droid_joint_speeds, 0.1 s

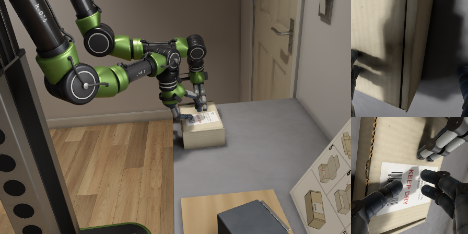R joints -45 7 82 1 -90 24, 458 106 872, 58 22 -78, 73 28 62, 24, tips 0 -18 144, 12 23 147, -12 23 146. L joints 3 7 78 -18 -83 -93, 500 224 833, 0 -37 -93, 4 93 -37, 126, tips 0 75 145, 12 -76 146, -12 -76 146. Torso joints 763. Base. Camera 352 -941 1423, 4 88 -47, 99 -9 -9

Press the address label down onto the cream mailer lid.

[-0.08, 0.29, -0.37, 0.01, 0.09, 0.57, 0.70, 0.000, -0.013, 0.002, 0.000, 0.000, 0.000, 0.000, 0.000, 0.000, 0.00, 0.00, 0.00, 0.00, 0.00, 0.00, 0.06, 0.000, 0.000, 0.000, 0.000, 0.000, 0.000, 0.000, 0.000, 0.000, 0.000, 0.000, 0.000, 0.00]
